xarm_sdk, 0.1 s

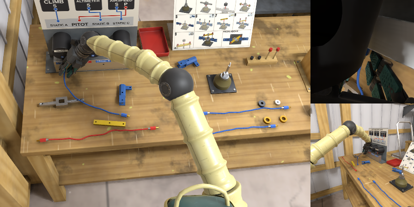R 997 75 62, 18 53 -83, -27 -78 -56, 27. Camera 22 214 1354, 43 -29 -85, -43 -90 9
arm.set_servo_cartesian([997.2, 75.4, 61.7, -146.1, 0.4, -19.0])
arm.set_gripper_position(209)

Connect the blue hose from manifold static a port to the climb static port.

arm.set_servo_cartesian([982.9, 65.6, 81.8, -146.1, 0.4, -19.0])
